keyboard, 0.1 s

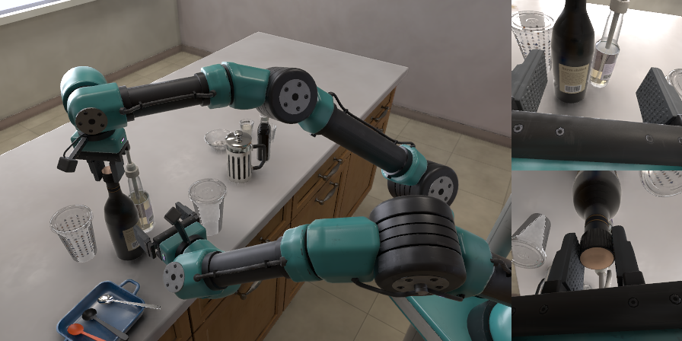R -313 530 674, 1 100 1, -100 1 10, 31. L -200 613 607, -69 0 72, 72 0 69, 94. Camera 783, 0 61 79, 100 -1 0

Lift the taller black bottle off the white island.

R> x31
